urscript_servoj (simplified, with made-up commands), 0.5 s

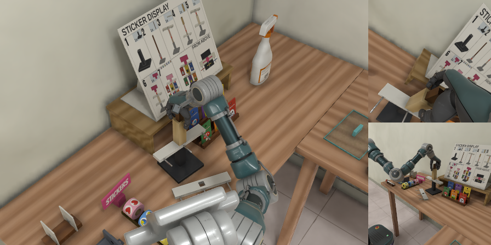R joints 7 51 38 96 47 -92 -4, 439 -570 238, 1 0 -100, 95 -30 1, 51, tips 15 14 124, 24 79 125, 7 79 126, -10 41 61, -22 41 55. Torso joints 814. Base. Camera -68 234 1209, 36 -59 -72, -86 -51 -1
servoj([0.1272, 0.8941, 0.6621, 1.6833, 0.8244, -1.6134, -0.0673])
rq_move(120)
set_thumb([0.015, 0.014, 0.124])
set_index([0.024, 0.079, 0.125])
set_middle([0.007, 0.079, 0.126])
set_ring([-0.010, 0.041, 0.061])
set_little([-0.022, 0.041, 0.055])
set_torso([0.814])
set_base([0.000, 0.000, 0.0000])

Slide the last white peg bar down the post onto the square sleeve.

servoj([0.2016, 0.9808, 0.6444, 1.6712, 0.8732, -1.6915, -0.0354])
rq_move(90)
set_thumb([0.015, 0.008, 0.124])
set_index([0.024, 0.086, 0.125])
set_middle([0.007, 0.086, 0.126])
set_ring([-0.010, 0.041, 0.065])
set_little([-0.022, 0.040, 0.059])
